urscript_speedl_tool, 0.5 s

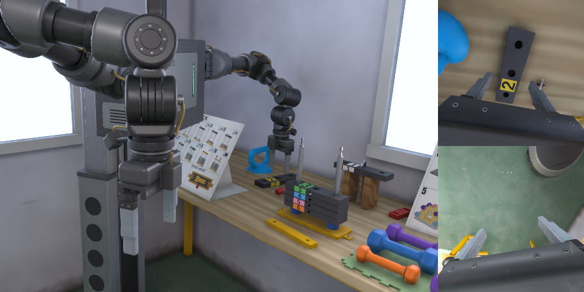R -97 293 592, 0 100 0, 36 0 93, 110. L 259 479 1561, 0 100 0, 54 0 -84, 78. Base. Camera 1308, 1 25 97, 100 -3 0

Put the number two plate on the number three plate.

speedl(in_tool([0.000, 0.000, 0.000, 0.00, 0.00, 0.00]), a=5) # right
rq_move(0) # right
speedl(in_tool([0.002, 0.002, 0.026, 0.00, 0.00, 0.00]), a=5) # left
rq_move(74) # left
set_base([0.000, 0.000, 0.000])
